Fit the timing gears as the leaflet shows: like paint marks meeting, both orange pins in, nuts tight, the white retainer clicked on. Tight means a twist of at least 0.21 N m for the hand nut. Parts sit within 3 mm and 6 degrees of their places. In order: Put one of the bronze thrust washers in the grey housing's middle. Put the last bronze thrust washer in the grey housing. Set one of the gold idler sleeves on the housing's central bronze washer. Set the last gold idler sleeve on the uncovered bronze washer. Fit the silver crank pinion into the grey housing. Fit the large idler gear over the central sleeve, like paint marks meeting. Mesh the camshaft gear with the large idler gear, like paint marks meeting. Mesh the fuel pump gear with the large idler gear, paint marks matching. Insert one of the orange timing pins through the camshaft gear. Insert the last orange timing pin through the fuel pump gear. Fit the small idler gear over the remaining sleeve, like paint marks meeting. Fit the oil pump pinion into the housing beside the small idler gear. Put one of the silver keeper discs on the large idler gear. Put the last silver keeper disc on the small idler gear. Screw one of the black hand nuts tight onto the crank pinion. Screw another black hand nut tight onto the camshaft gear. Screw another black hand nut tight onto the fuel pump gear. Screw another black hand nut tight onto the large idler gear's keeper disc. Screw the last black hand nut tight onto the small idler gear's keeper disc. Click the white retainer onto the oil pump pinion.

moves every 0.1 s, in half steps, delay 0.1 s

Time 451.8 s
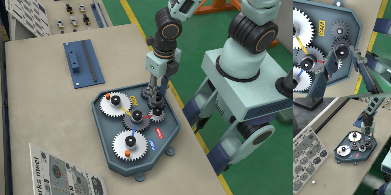C549 R524679410500600500572500569040e570535417

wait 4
R500500500500500500478
hold
hold
hold
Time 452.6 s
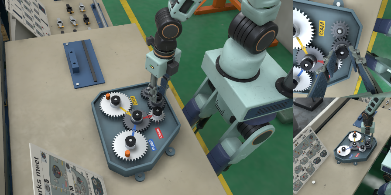C549 R524679410500600500572500569032e570535417

hold
hold
hold
hold
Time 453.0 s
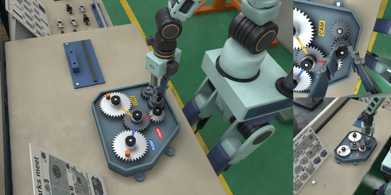C549 R524679410500600500572500569031e570535417

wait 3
R500500500500500500515
R500500500500500500509
hold
hold
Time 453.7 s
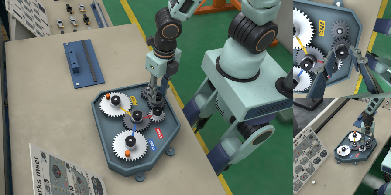C549 R524679410500600500572500569040e570535417

hold
hold
hold
hold
R500500500500500500478
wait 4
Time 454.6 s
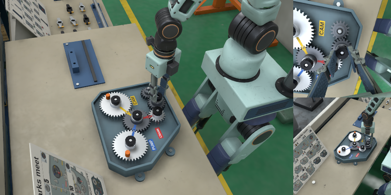C549 R524679410500600500572500569032e570535417

hold
hold
hold
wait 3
R500500500500500500514
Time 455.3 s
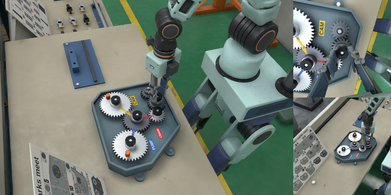C549 R524679410500600500572500569031e570535417

R500500500500500500509
hold
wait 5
R500500500500500500478
hold
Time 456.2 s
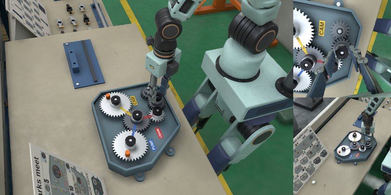C549 R524679410500600500572500569040e570535417

hold
hold
hold
hold
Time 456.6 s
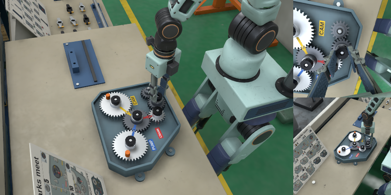C549 R524679410500600500572500569032e570535417

hold
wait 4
R500500500500500500514
R500500500500500500509
hold
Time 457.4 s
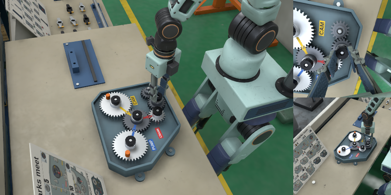C549 R524679410500600500572500570032e570535417

hold
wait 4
R500500500500500500478
hold
hold
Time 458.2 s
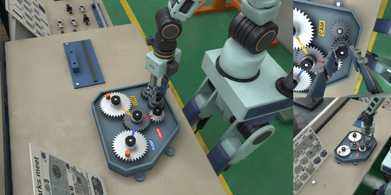C549 R524679410500600500572500570040e570535417

hold
hold
hold
hold
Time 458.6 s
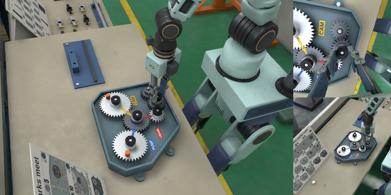C549 R524679410500600500572500570031e570535417

hold
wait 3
R500500500500500500515
R500500500500500500509
hold
